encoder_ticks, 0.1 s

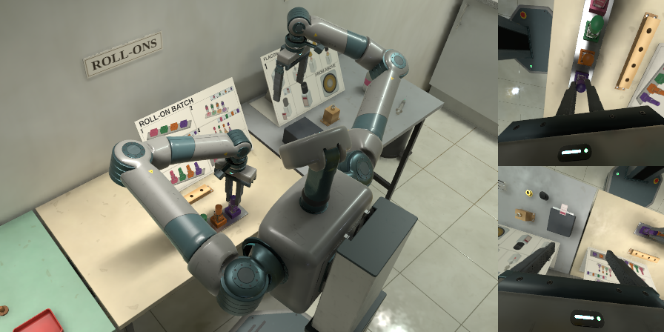R joints 133 75 -106 110 -71 110 -143, 454 -484 1117, 0 -1 -100, 0 100 -1, 128. L joints 99 -3 -101 113 -86 76 -144, 391 -127 882, 0 0 -100, 98 20 0, 23. Torso joints 645. Base. Camera -239 694 2137, 40 -56 -72, -78 -63 6
3561,2896,844,3298,1242,3303,421,128,3179,2014,896,3330,1072,2911,407,23,645,0,0,2048

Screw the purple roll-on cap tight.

3561,2896,844,3298,1242,3303,421,128,3177,2015,896,3330,1071,2910,393,0,645,0,0,2048
